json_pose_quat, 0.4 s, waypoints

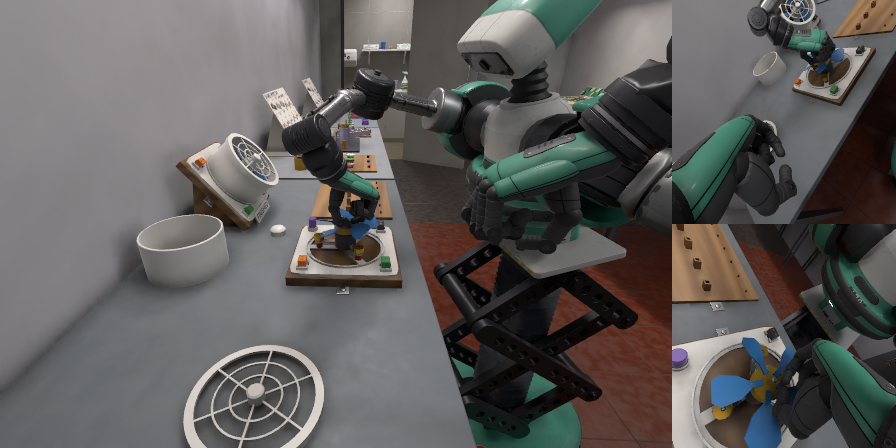R 429 44 930, 3 2 -100, -91 -42 -3, 0, tips 18 35 107, 19 54 108, 6 44 64, -10 42 57, -22 41 52. L 306 358 1048, 0 0 -100, -81 58 0, 4, tips 17 -33 106, 18 -60 108, 7 -43 74, -10 -40 66, -21 -39 60. Camera 523 656 1237, -9 -90 -43, -99 11 -1
{"right": {"position": [0.429, 0.044, 0.930], "rotation": [0.015, -0.841, 0.540, -0.007], "gripper": 0.000, "thumb": [0.018, 0.035, 0.107], "index": [0.019, 0.054, 0.108], "middle": [0.006, 0.044, 0.064], "ring": [-0.010, 0.042, 0.057], "little": [-0.022, 0.041, 0.052]}, "left": {"position": [0.306, 0.358, 1.048], "rotation": [0.002, 0.457, -0.890, 0.000], "gripper": 0.004, "thumb": [0.017, -0.033, 0.106], "index": [0.018, -0.060, 0.108], "middle": [0.007, -0.043, 0.074], "ring": [-0.010, -0.040, 0.066], "little": [-0.021, -0.039, 0.060]}}

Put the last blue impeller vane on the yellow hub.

{"right": {"position": [0.429, 0.044, 0.926], "thumb": [0.018, 0.034, 0.107], "index": [0.019, 0.055, 0.108], "ring": [-0.010, 0.043, 0.057], "little": [-0.021, 0.041, 0.052]}, "left": {"position": [0.307, 0.358, 1.048], "rotation": [0.003, 0.456, -0.890, -0.001], "middle": [0.007, -0.044, 0.074], "little": [-0.022, -0.039, 0.059]}}
